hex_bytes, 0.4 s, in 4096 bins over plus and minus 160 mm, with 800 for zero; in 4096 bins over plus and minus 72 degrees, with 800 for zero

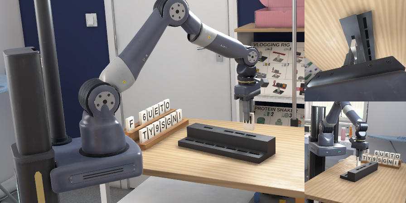R 314 531 1755, 0 100 0, -64 0 -77, 11. Base. Camera 1472, -2 25 97, 100 7 0

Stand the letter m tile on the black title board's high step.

84B7F484B7FF803823FFF800800800
